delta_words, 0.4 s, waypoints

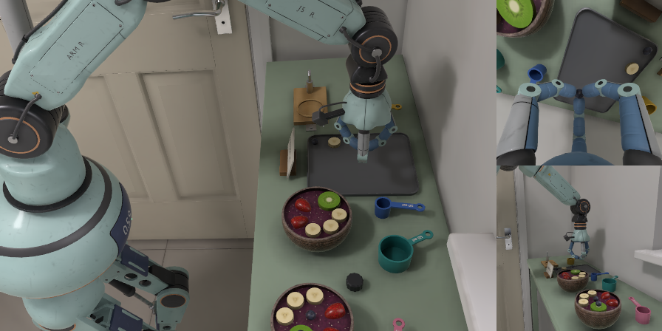R 147 696 713, 1 100 0, 22 0 97, 11, tips 0 -14 132, 12 7 132, -11 6 132. Camera 1641, -8 70 71, 99 11 0

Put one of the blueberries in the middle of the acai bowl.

R left 63 up 2 near 81 cw 21 close 11t500502499i498498498m503499498
